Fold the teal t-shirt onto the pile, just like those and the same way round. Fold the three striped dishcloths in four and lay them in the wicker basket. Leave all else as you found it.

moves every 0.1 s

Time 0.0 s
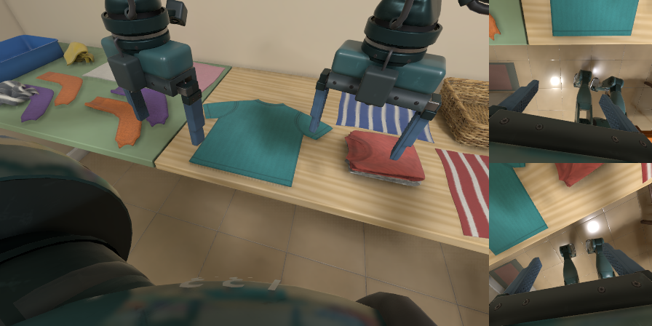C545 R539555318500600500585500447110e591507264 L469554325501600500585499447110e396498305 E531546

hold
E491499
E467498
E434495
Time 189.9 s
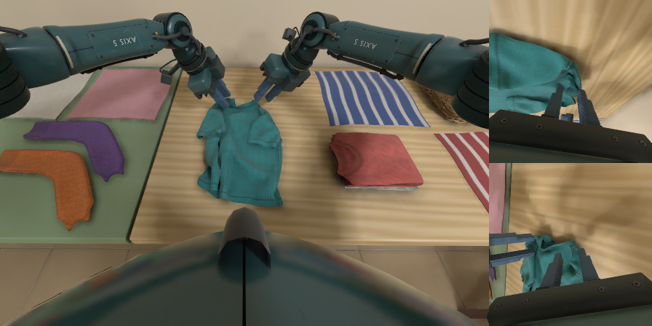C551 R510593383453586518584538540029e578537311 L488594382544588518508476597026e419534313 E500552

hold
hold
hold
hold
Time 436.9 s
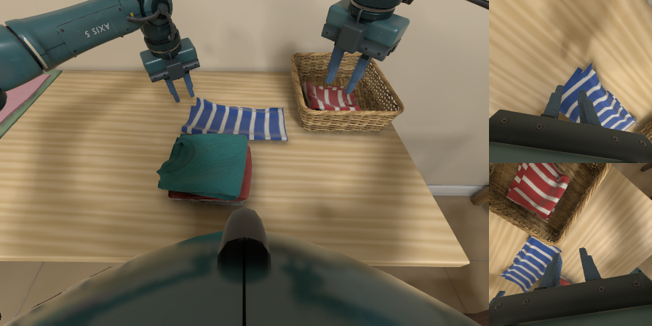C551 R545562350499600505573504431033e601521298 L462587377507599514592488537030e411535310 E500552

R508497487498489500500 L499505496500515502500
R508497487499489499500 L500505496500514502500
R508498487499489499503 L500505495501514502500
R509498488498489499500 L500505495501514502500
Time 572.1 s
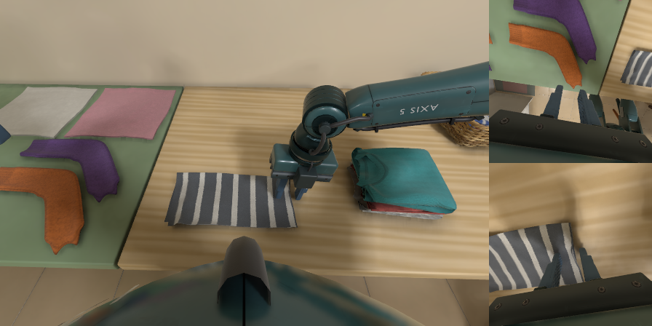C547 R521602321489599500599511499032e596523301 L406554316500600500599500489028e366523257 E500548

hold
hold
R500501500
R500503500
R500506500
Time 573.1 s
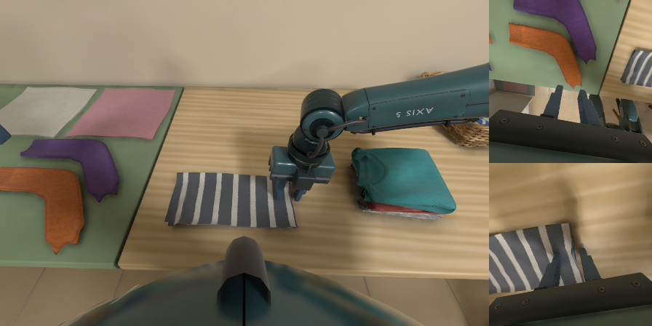C547 R521603322489599500599511499032e595524302 L406554316500600500599500489028e366523257 E500548

hold
hold
R500502500
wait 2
R500502500500500501495
R498503500
R496502500500500500495
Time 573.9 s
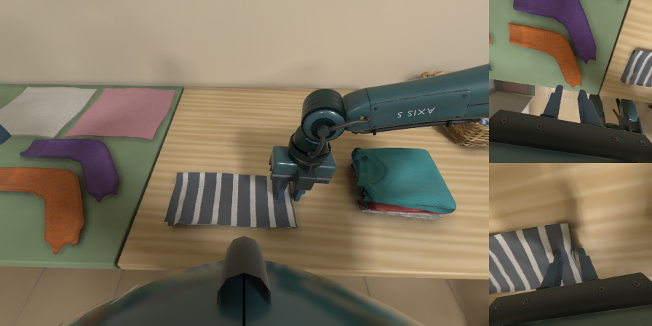C547 R521603322489599500599511499028e596524302 L406554316500600500599500489028e366523257 E500548

R495502500
R495502500500500501495
R496502500
R496501500500500501492
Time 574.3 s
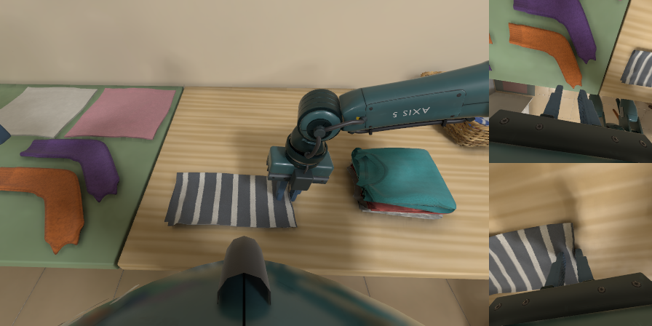C547 R520603322489599500599511498019e594524302 L406554316500600500599500489028e366523257 E500548

R495502500
R496502500500500501497
R497501500
R497502500500500500497
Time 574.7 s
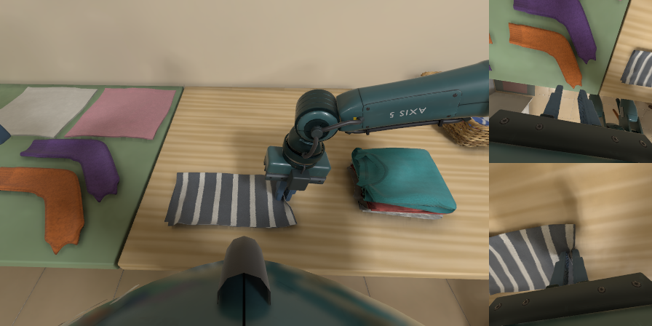C547 R519603322489599500599511499009e594524303 L406554316500600500599500489028e366523257 E500548

R497502500
hold
R499503499
R499502499
R499502499499500500490
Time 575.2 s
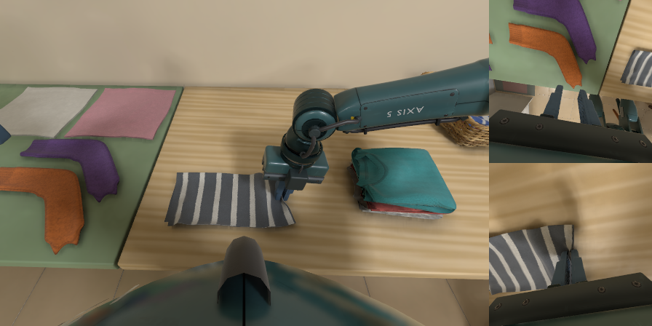C547 R518603322489599501599511498006e593524303 L406554316500600500599500489028e366523257 E500548

hold
hold
R501504499
R501503499
R501503498
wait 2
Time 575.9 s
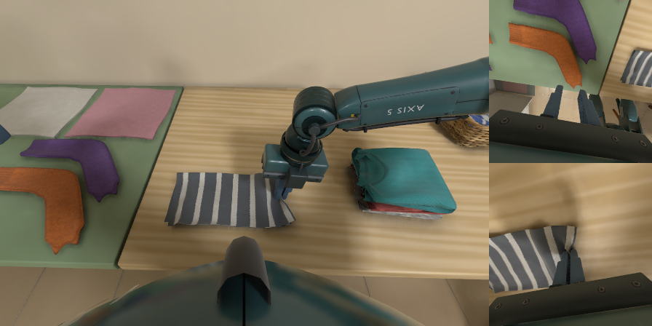C547 R517602322488599500599512498003e593524303 L406554316500600500599500489028e366523257 E500548

hold
R499491500500500498500
R498481499499499497500
R495475499500500497500
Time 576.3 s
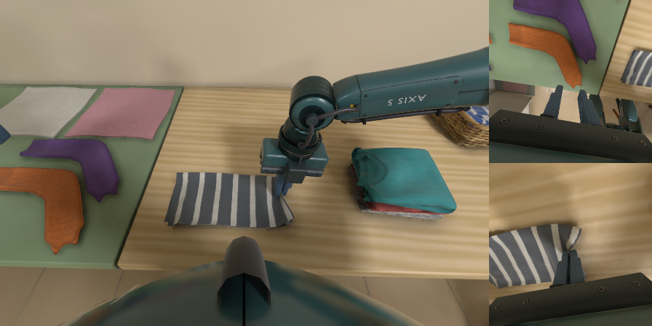C547 R517597322491600500600509499002e592522303 L406554316500600500599500489028e366523257 E500548

R492475500
R488476501500500499500
R487479501499500498500
R491487501
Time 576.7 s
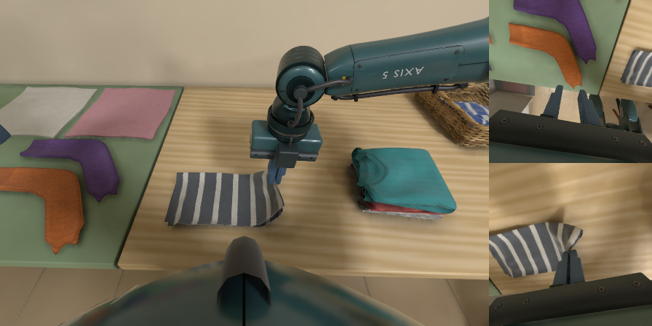C547 R512588322494600499600506498002e588517304 L406554316500600500599500489028e366523257 E500548

R497495500
hold
hold
hold
hold
R500500500
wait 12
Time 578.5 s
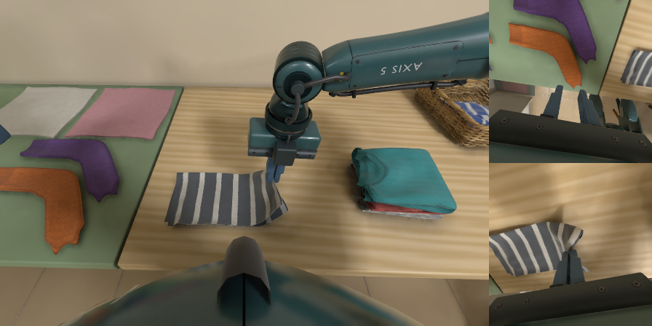C547 R512587322493600499600507498002e587516305 L406554316500600500599500489028e366523257 E500548

R491488502501501500500
R481477503
R476477502501501499500e478484504
R475482501
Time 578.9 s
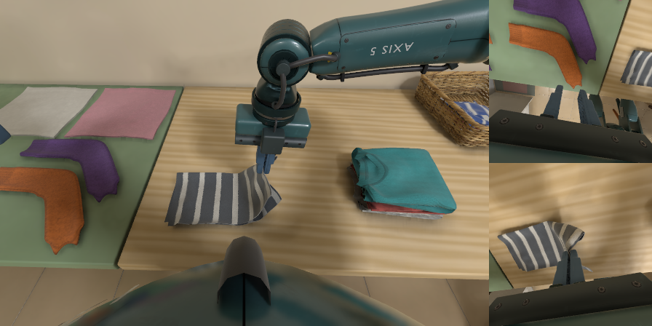C547 R507581323494600500600506497002e581512306 L406554316500600500599500489028e366523257 E500548

R475487501500501499500
R474489502500501499500
R473493502500501498500
R472495501
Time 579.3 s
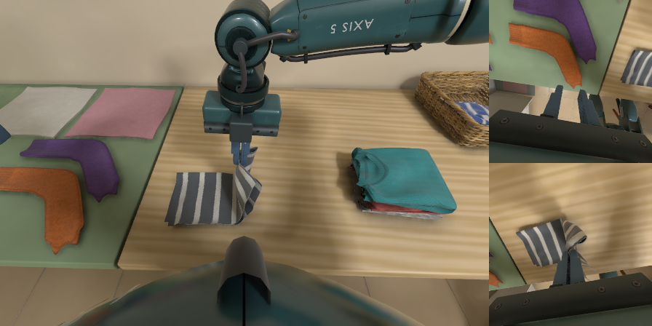C547 R494575323496600501600504496002e570509308 L406554316500600500599500489028e366523257 E500548

R471498501500500499500
R473501501500500499500
R484502501
hold
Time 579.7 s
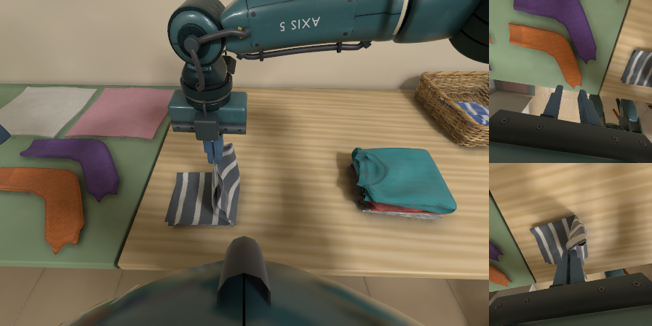C547 R484575324498600500600502496002e559510310 L406554316500600500599500489028e366523257 E500548

hold
R500500500
hold
hold
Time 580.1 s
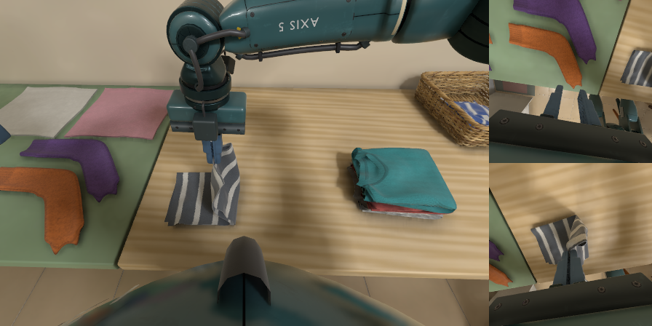C547 R484575324498600500600502496002e559510310 L406554316500600500599500489028e366523257 E500548

hold
hold
hold
hold
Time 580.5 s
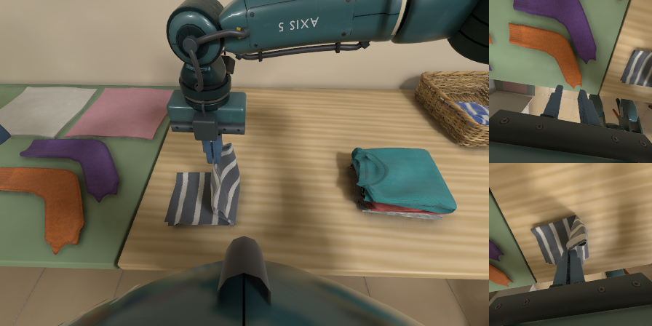C547 R484575324498600500600502496002e559510310 L406554316500600500599500489028e366523257 E500548

hold
hold
hold
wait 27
R489503501500501498500
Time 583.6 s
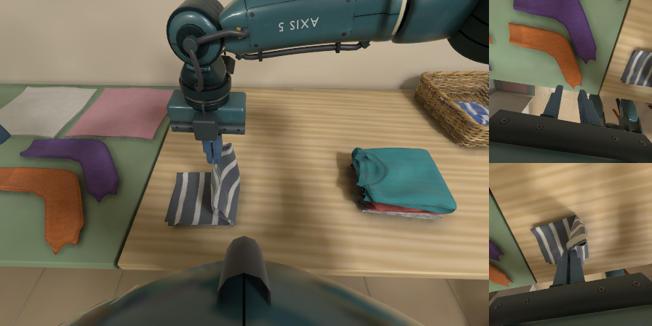C547 R484575324498600500600502495002e559510310 L406554316500600500599500489028e366523257 E500548

R478507501500501497500
R473511500500500497500
R476513501500500498500
R478516501e473507499
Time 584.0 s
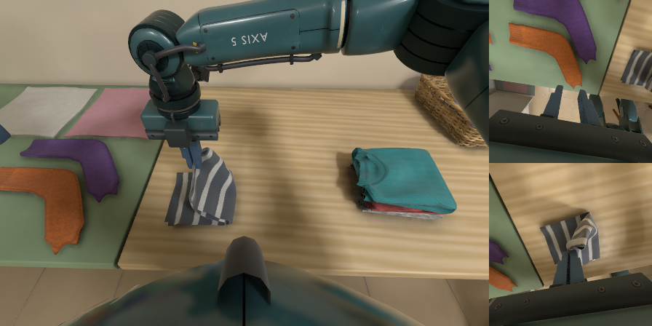C547 R473580324502600500600498495002e547513311 L406554316500600500599500489028e366523257 E500548

R480518501501501499500
R482520501501501498500
R484522501
R487523501500500499500
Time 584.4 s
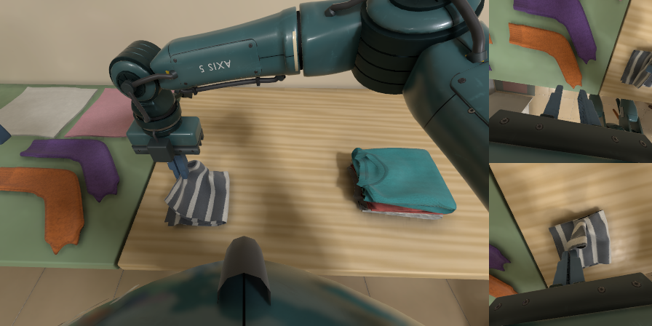C547 R466589325504600500600496494002e537517310 L406554316500600500599500489028e366523257 E500548

R490524501500500499500
R493525501500501498500
R496524500
R498516500
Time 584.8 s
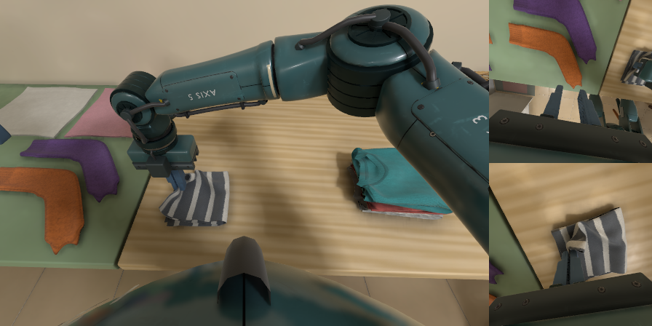C547 R463599325506600500600494493002e531524310 L406554316500600500599500489028e366523257 E500548

hold
hold
hold
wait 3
R499500500500500500510
